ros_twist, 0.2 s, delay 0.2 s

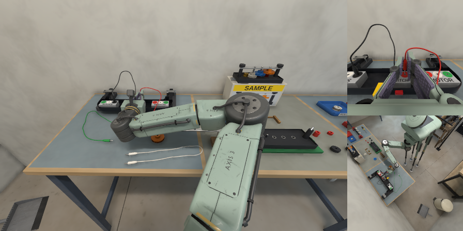R 831 159 105, 100 -1 -6, -1 -100 -2, 9. Base. Head 0 38. Camera 243 0 441, 79 0 -61, 0 -100 0

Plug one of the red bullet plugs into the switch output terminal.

twist: {linear: {x: 0.001, y: 0.000, z: 0.000}, angular: {x: -0.03, y: 0.01, z: 0.00}}
gripper: {position: 0.000}
cmd_vel: {linear: {x: 0.000, y: 0.000}, angular: {z: 0.00}}
head: {pan: 0.00, tilt: 0.00}
